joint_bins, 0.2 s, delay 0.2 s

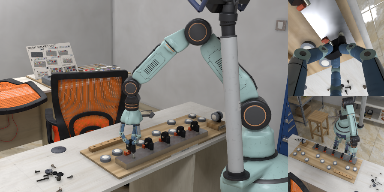R joints -35 24 106 -9 42 -79, 375 273 119, 1 0 -100, -50 86 -1, 15, tips 0 -15 147, 13 7 147, -14 8 147. Torso joints 214. Base. Camera -651 1129 748, 71 -64 -30, -67 -75 2

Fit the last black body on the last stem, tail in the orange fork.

129 128 130 130 123 124 0 128 128 128 128 128 128 128 128 128 128 128 128 128
